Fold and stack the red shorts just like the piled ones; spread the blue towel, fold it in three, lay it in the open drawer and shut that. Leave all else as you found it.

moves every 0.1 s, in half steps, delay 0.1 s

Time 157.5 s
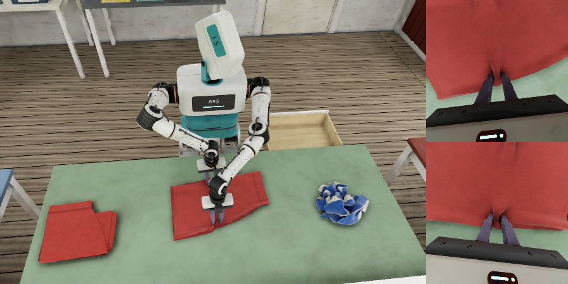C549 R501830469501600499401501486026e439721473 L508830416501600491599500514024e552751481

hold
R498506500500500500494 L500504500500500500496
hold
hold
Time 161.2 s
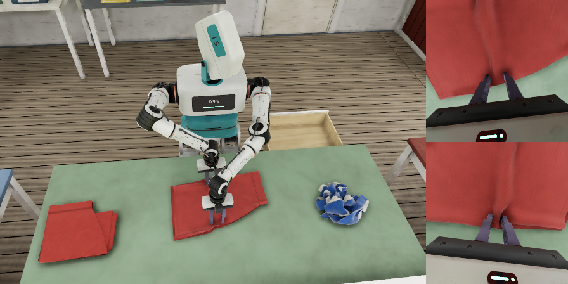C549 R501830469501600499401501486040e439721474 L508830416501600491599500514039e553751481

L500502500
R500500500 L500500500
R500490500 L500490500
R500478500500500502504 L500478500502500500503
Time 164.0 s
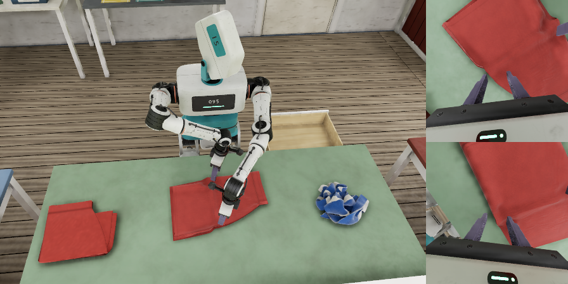C549 R507820474487599496470492405057e448721474 L514820417487599505524498597056e557748480

R505498507503468504500 L506498499505466505500
R505500505501468504500 L504500499507468505500
R507500505501470504500 L506500499507468503500
R507498505501470504500e517498504 L506498499505468503500
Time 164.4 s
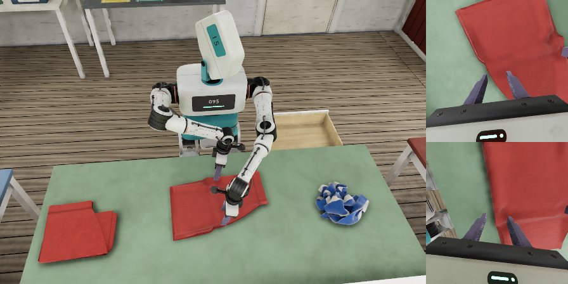C549 R508820475485599494492492401060e449722474 L515820417483598506501494600056e560748480

R505498503501470504500 L506498499505468503500
R505500505501472504500 L506498499505470503500e516492500
R503500504502482502500 L502500500505482503500
L502500500502494502500
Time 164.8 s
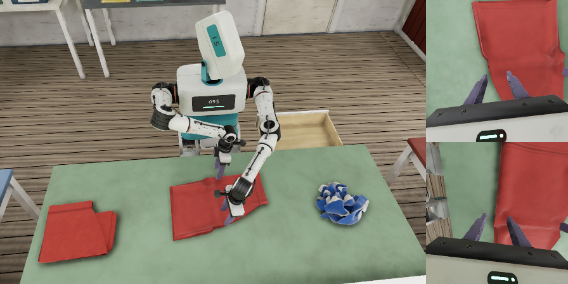C549 R509820477484598491513493401060e452722474 L516819417479598505479491597056e564747480

R500500498500500500500
L500500500
R500502500 L500502500
R502510498 L500510500498500500500
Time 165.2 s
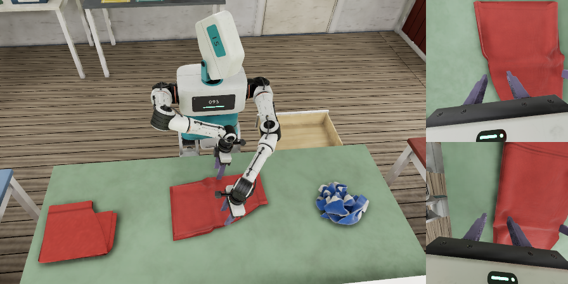C549 R509820476484598491514494401060e452722474 L516820417479598505478490597056e564747480

R501522496 L500522502
R501526494500502500500 L500526502496498501500
R499526494 L500526500
R499526494 L500526500496500501500
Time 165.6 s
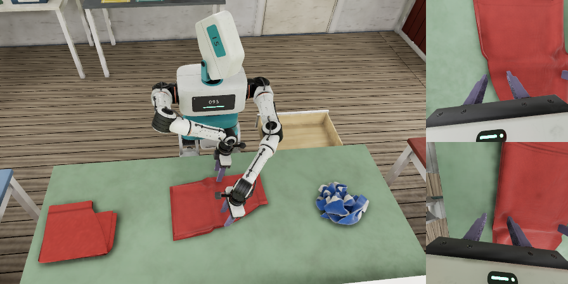C549 R509824475484598492513494401060e453724473 L516824417478598503477492597056e567748480

R501526494 L500526500
R502520498 L500518500
R500512500e508498501 L500510500
R498508500e506496501 L500508500
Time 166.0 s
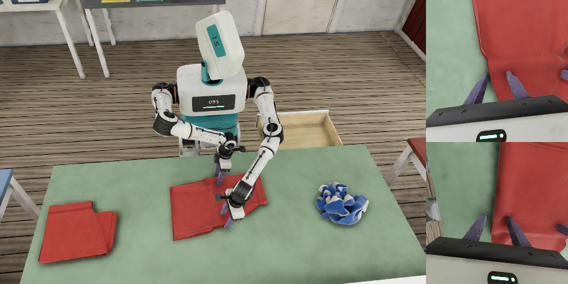C549 R509829475484598492513494401060e454728472 L516829417478598502477493597056e568751480

R500506500e502502500 L500508500
R500508500 L500510500
R500508500 L500508500
hold
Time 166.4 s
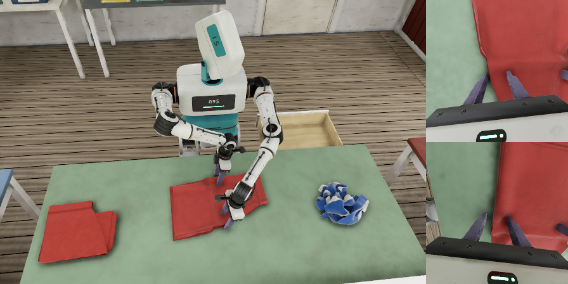C549 R509831475484598491513493401060e455728472 L516831417478598502477493597056e568752480

hold
R500504500500502502497 L500502500500500500497
hold
R500504500500500500493 L500502500500500500493
